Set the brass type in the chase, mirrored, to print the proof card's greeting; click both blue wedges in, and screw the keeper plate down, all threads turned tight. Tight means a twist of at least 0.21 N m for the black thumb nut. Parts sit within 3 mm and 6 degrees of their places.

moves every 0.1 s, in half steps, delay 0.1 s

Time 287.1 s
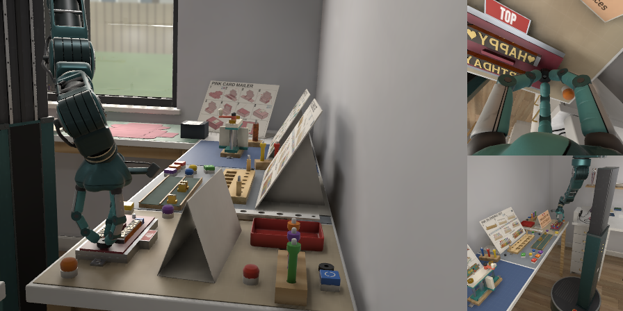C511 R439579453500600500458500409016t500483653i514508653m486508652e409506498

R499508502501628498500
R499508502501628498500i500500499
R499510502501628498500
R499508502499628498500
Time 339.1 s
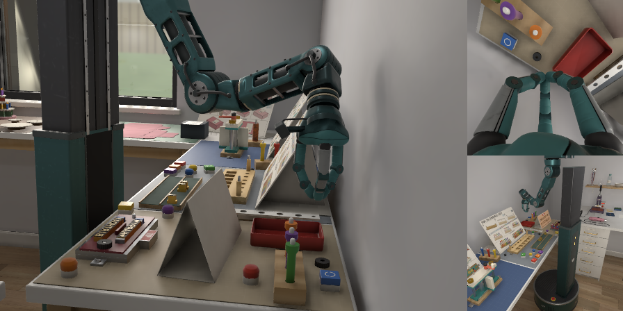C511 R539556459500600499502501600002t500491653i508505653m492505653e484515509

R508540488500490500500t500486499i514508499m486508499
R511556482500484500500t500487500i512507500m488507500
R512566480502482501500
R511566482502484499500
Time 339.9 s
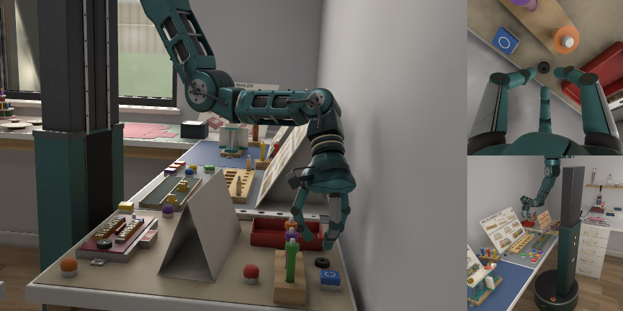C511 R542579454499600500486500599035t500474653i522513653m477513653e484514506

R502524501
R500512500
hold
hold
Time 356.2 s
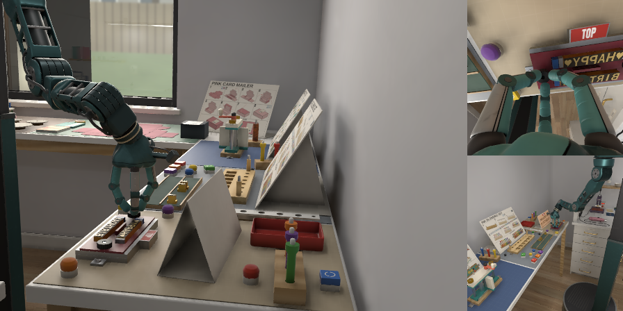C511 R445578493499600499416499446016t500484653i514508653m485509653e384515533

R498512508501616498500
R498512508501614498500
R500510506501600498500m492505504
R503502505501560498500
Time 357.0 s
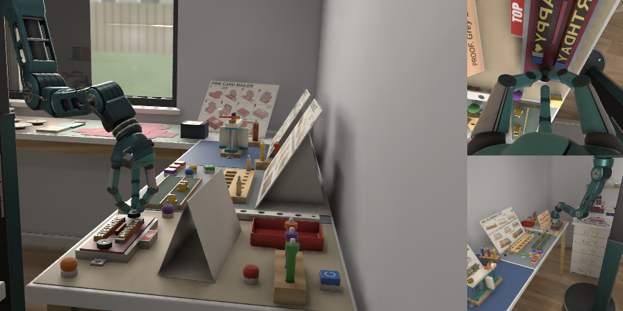C511 R444578494500600501408500540021t500484653i514508653m479512656e378521544

hold
R500500500500488500500m502499499
R500500500500448500500
R500500500500410500500
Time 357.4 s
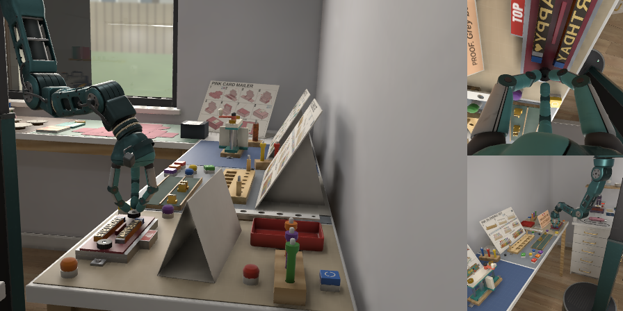C511 R444577495500600500406500534016t500484653i514508653m485508653e378520543

R501500498500390500500
R501500496500384500500
R501500498502384501500
R501500498502382501500
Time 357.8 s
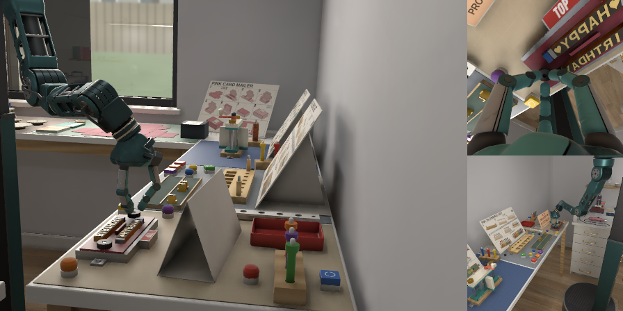C511 R444578494499600499409499458016t500484653i514508653m486508653e384515533

R502500501502384501500
R502498501500384500500
R500498500500384500500
R500498500500384500500
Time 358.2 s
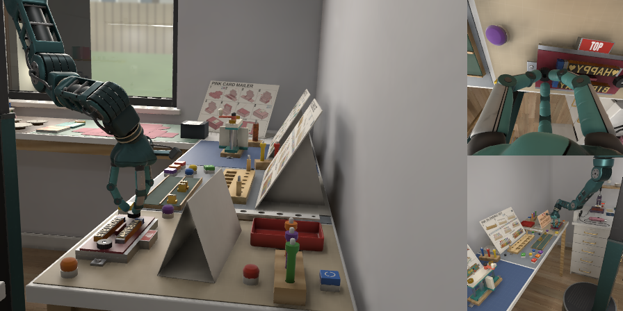C511 R444578494500600499469499405016t500484653i514508653m486508653e395504523

R502498501498384499500
R501498502494384498500
R499500502492384498500
R499500504494382498500
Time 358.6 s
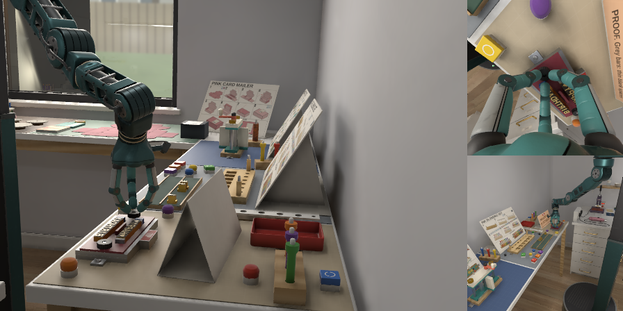C511 R444577494503600498549496413016t500484653i514508653m486508653e406493520

R499500502495384503500
R499500502496384505500
R502500501500384508500
R502500501502384509500
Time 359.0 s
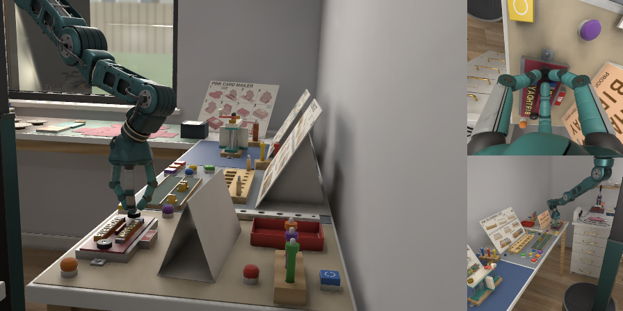C511 R444577494503600498597496478016t500484653i514508653m486508653e409494527

R502500499500384506500
R499502502499382502500
R499500502498384499500
R498500501498384499500
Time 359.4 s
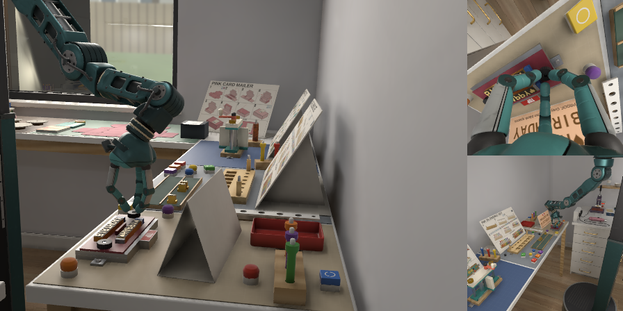C511 R445577494500600501582499557016t500484653i514508653m486508653e401507537

R498500501498384499500
R498502501498382499500
R500502500500384500500
R500500500500386500500
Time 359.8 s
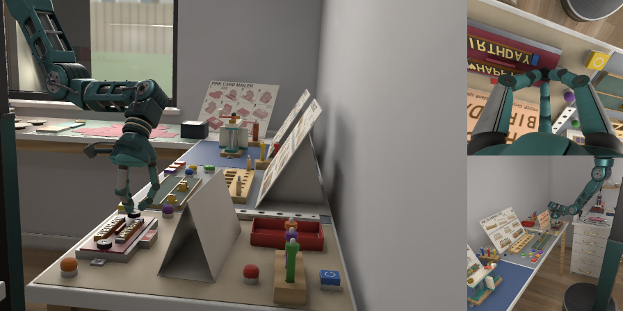C511 R444577494500600501514500599016t500484653i514508653m486508653e388517545

R500500500501388498500
R498502499499396498500
R499508498499434498500
R501516498501480498500
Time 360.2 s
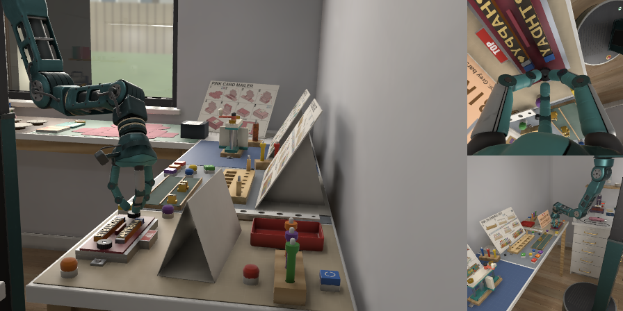C511 R444578494499600500442500581016t500484653i514508653m486508653e380521546

R499516502502536499500
R498512501502580501500
R500510500499606502500
R501510498499616502500i501500500
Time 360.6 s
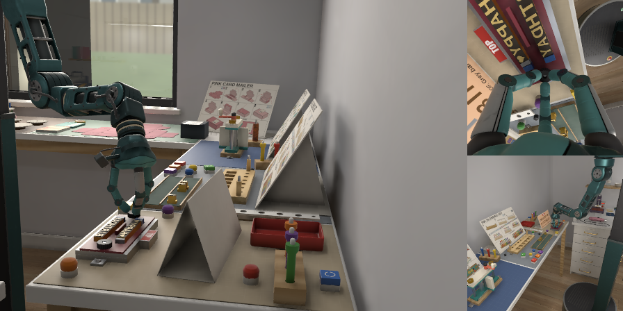C511 R444578495501600501470499595014t500484653i514508653m487507651e384519546

R501510498499618502500
R501510498499618502500
R499510498501620502500m497502503
R499510498501620502500
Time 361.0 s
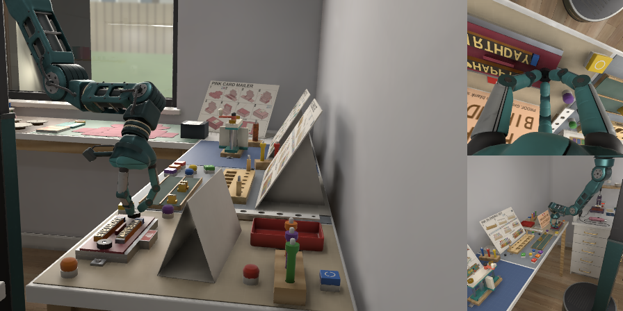C511 R445579495502600500549499587014t500484653i514508652m488507651e397511540

R499510498501616504500m496502503
R498510499501608504500m495503503
R496510499500608500500
R494510500500612494500m493504504
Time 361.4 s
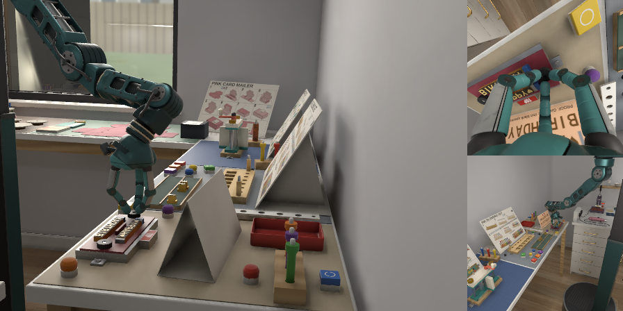C511 R445579494502600500596499527014t500483653i514508653m489506651e410496530

R493510502498616491500t500501499m492504504
R495510503500618492500m492505504
R498510501504618495500
R499510502509620496500m491505504
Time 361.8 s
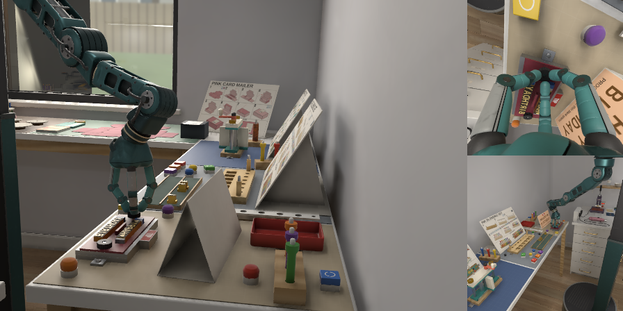C511 R444579494506600495586492449014t500483652i514508653m488507651e408493523

R500510500510620501500
R500510500513618506500t500501501m491505504
R498510499511614507500t500500501m496502502
R499508498507604504500m503498498
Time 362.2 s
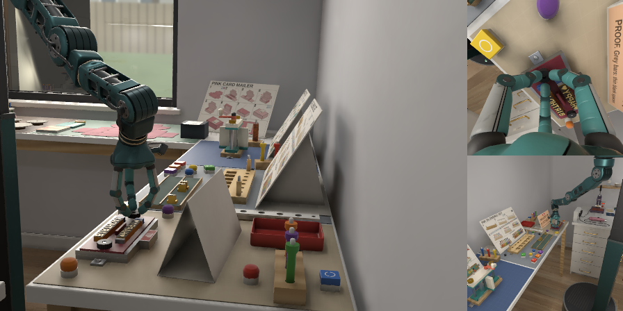C511 R444579494501600498521498402019t500485651i514508653m481511655e402495519

R498508499502600501500t500498502m505497498
R498508501500604500500
R498508501500612500500m503498499
R498508499500618500500t500497502
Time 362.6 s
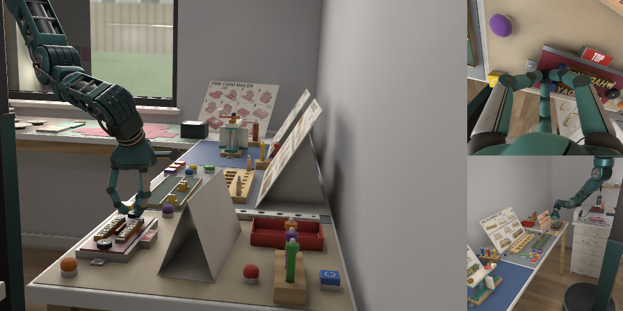C511 R444579494500600500450499413016t500486652i514508653m484509653e390509527

R498508499500618500500t500496502m502499499
R500510500500620500500m503499499
R500510500500618500500t500495502m503498498
R500508500500616500500
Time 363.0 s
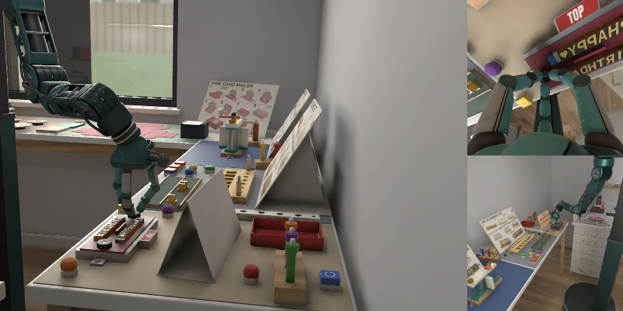C511 R444579494500600500402500479015t500486652i514508653m485509653e380518538

R500508500500608500500t500494502
R502500501498572499500
R502492501498532501500
R501492498499508502500
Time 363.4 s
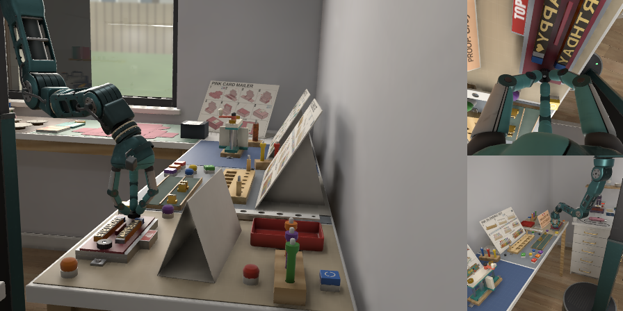C511 R444579495500600500408500539017t500482653i514508653m486508652e378521544

Rt500502499
Rt500503499m499501501
hold
R501500502500496500500
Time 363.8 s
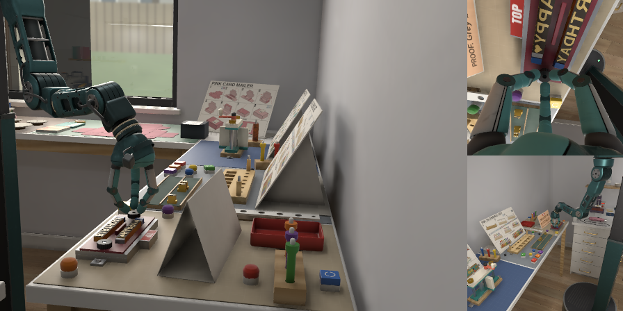C511 R444578494500600500408500540016t500483653i514508653m487508652e378521544

R502500501500460500500
R500500500500420500500
R499500498500394500500
R501500498500386500500
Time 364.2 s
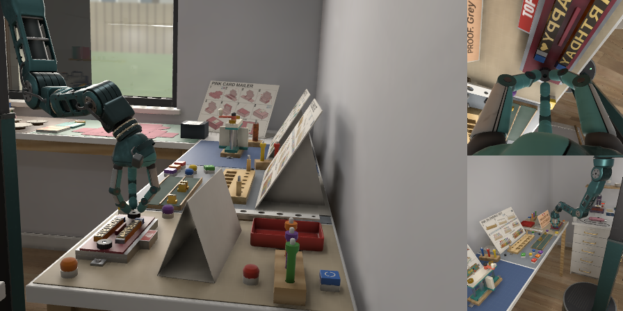C511 R444578495499600500400499505016t500483653i514508653m486508652e379519540

R501500498500382500500
R501500498502384501500
R502500499502384501500
R502498501502384501500
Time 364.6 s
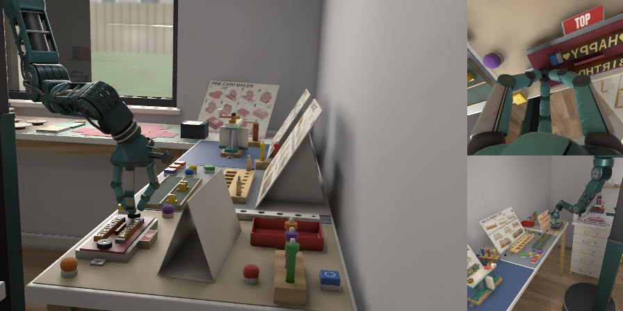C511 R444578494500600499429499429016t500483653i514508653m486508652e388511528

R500498500500384500500
R500498500500384500500
R502500501498384499500
R501498502494384498500
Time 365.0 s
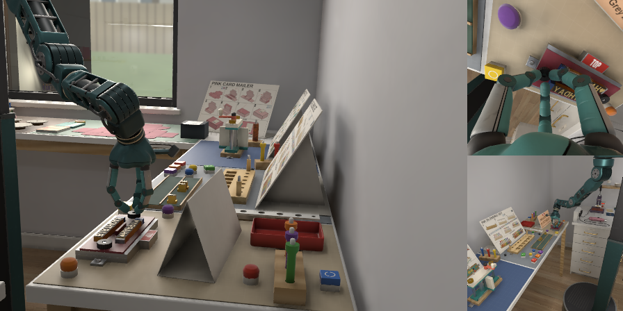C511 R444578494501600499504499400016t500483653i514508653m486508652e401496519

R499500504492384498500
R499500504492382498500
R499498502495384503500
R499500502496384505500
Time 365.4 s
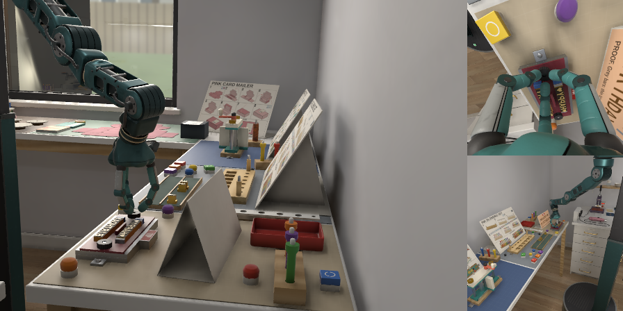C511 R444578494505600497577494436016t500483653i514508653m486508652e408492523

R502500501500384508500
R500502500502384509500
R502500499500384506500
R499502502499384502500
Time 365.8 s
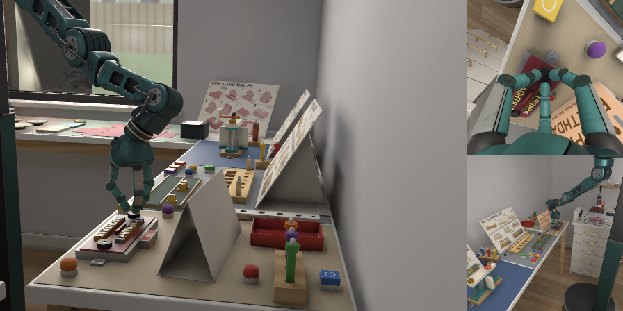C511 R444578494501600500599499513016t500483653i514508653m486508652e408498531

R499500502498384499500
R497500503498382499500
R498500501498384499500
R499502502498384499500
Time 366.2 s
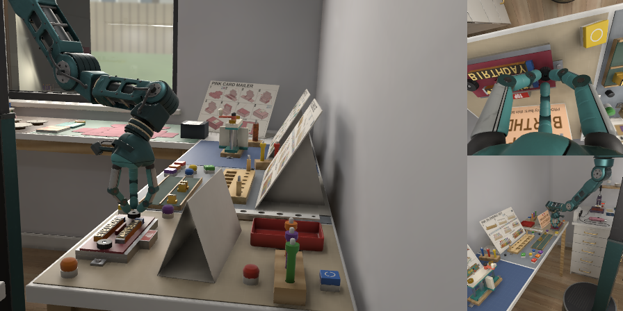C511 R444578494500600501558499582016t500483653i514508653m486508652e396512541

R500502500498384499500
R498502499500384500500
R498500499500386500500
R500500500499390498500
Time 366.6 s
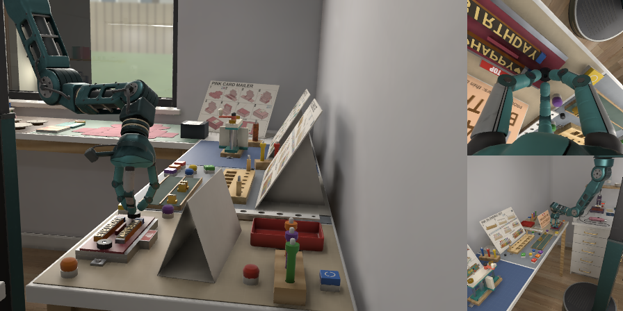C511 R444578494499600501479499598016t500483653i514508653m486508652e384519546

R501506498499420498500
R500514500
R499516502502522499500
R499512502502570501500
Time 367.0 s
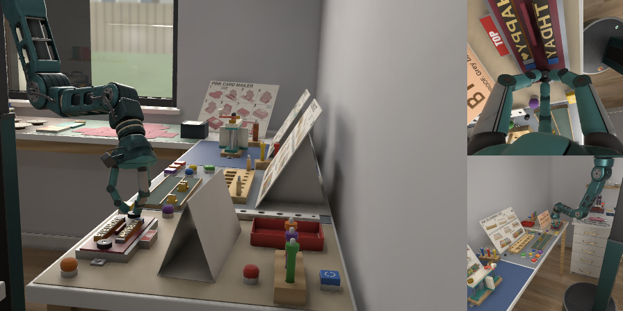C511 R444579494500600500439500580015t500483653i514508653m487507651e380520546

R500510500502600501500
R500510500499612502500m497502502
R501510498499618502500
R501510498499620502500m496502503
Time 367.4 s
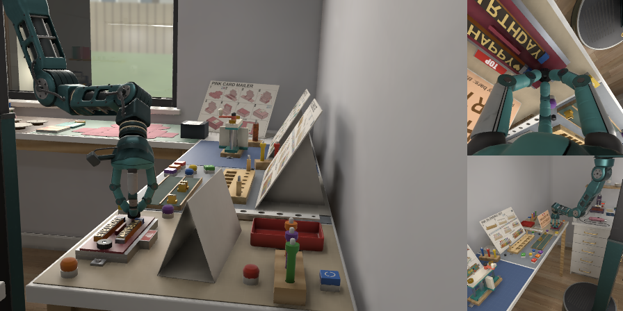C511 R444579495501600501503499600014t500483653i515508653m488507651e389516544

R499510498499620502500t500501500
R501510498501620502500m495503504
R499510498501616502500i499499500m494503504
R498510499501606502500m493504504
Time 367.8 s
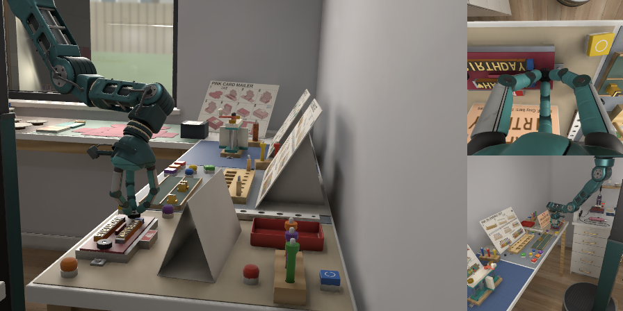C511 R445579494502600500576499565014t500484653i515509653m489506651e403505536

R498510499501600502500t500501499
R498510499499604498500i499499499m492505504
R496510501498614493500m491505505
R496510501498618491500m490506505
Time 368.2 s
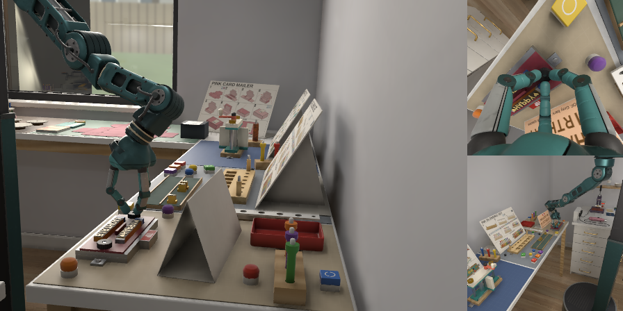C511 R445579494503600498600497498014t500483652i514508652m489506651e411492526

R496510501502618492500
R498510499505618495500m489506505
R500510500509620498500i500500501m489507506
R500510500512618503500m488507506
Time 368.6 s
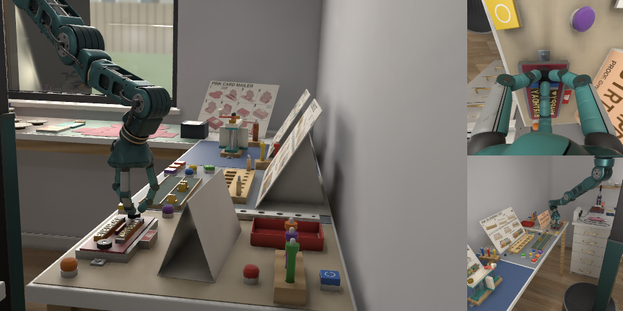C511 R444579494505600495566493425014t500483652i514508652m489507651e407492520

R501512498513616506500m488507506
R496512499511608505500m488507506
R493512502506596502500t500501500
R492514506502594501500
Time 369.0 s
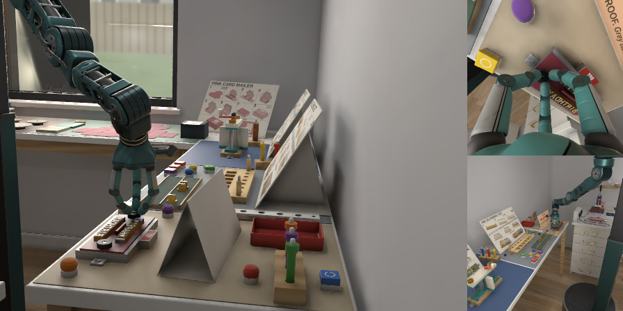C511 R445579493500600499494499400016t500483652i514508653m486508652e398500521

R492514506502602501500m489507505
R494514507502612499500
R494516507502618499500
R494516507502618499500t500499500m490506504
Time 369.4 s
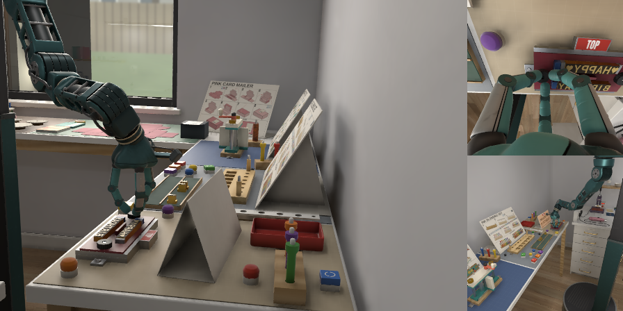C511 R445578493500600498429499430016t500484652i514508653m485509653e386513530

R495516509502618499500
R497516510502618499500
R500516508502616499500m491505503
R500512506501600498500
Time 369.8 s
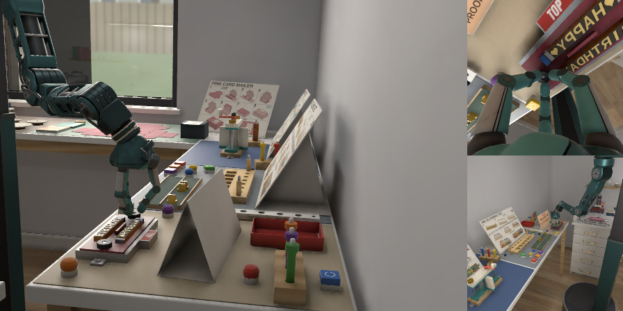C511 R444579493500600500400500505017t500483652i514508653m485509653e379519541

R502504507500560500500m492505504
R502496507
Rm501500500
Rm507496497
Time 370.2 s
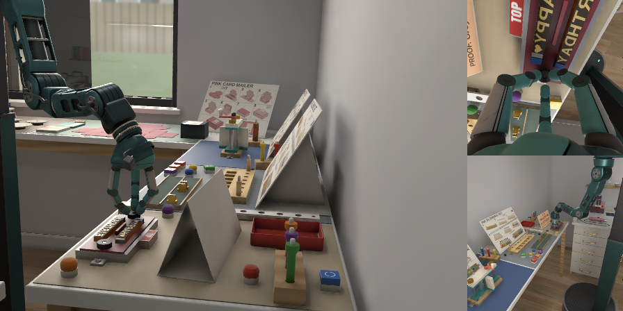C511 R444578494500600500408500540022t500483652i514508653m477513656e378521544

Rm508495496
hold
R500500500500488500500
R501500498500450500500
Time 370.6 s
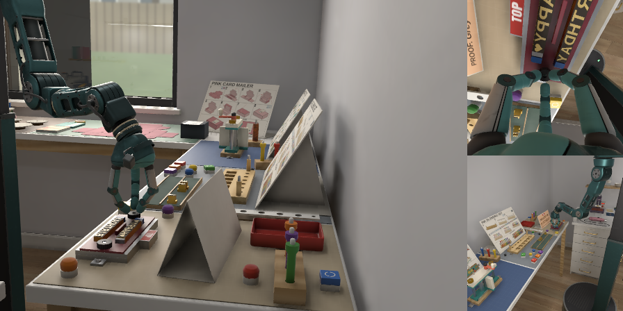C511 R444578495500600500408500539016t500483652i514508653m485509653e378521544

R501500498500410500500
R501500498500390500500
R501500498500386500500
R501500498500384500500
